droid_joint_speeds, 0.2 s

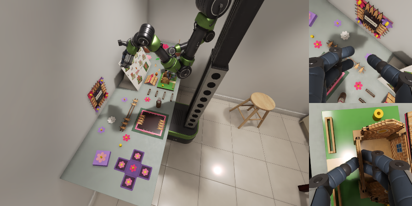R joints -35 -21 98 38 -94 21, 225 14 57, 12 46 -88, 99 -2 12, 0, tips 0 -9 144, 12 7 147, -12 7 146. L joints 33 5 136 40 -104 104, 482 399 420, 43 30 -85, 57 -82 0, 20, tips 0 19 145, 12 -18 147, -12 -18 147. Torso joints 816. Base. Camera 143 1017 935, 13 -60 -79, -96 -27 5

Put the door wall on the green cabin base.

[0.00, 0.01, -0.03, 0.00, 0.02, -0.02, 1.00, 0.000, 0.000, 0.000, 0.000, 0.000, 0.000, 0.000, 0.000, 0.000, 0.00, 0.00, 0.00, 0.00, 0.00, 0.00, 0.84, 0.000, 0.000, 0.000, 0.000, 0.000, 0.000, 0.000, 0.000, 0.000, 0.000, 0.000, 0.000, 0.00]
